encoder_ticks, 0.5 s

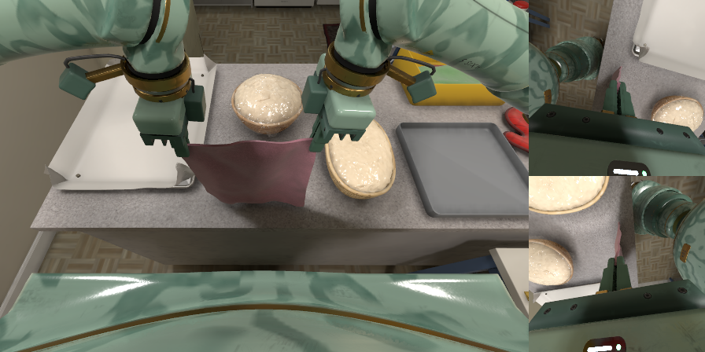R joints 82 31 -67 125 138 -130 46, 340 -86 251, 0 11 -99, -100 -4 0, 3. L joints 93 35 -79 126 147 -134 54, 330 135 250, -2 12 -99, 100 4 -1, 3. Torso joints 427. Base. Head 0 60. Camera 105 0 547, 50 0 -87, 0 -100 0
2975,2405,1288,3467,3617,572,2571,3,3106,2442,1147,3486,3717,527,2664,3,427,0,0,2048,2049,2732

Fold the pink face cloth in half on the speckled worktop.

2931,2395,1291,3407,3582,567,2512,1,3058,2439,1147,3434,3673,518,2614,1,427,0,0,2048,2049,2732
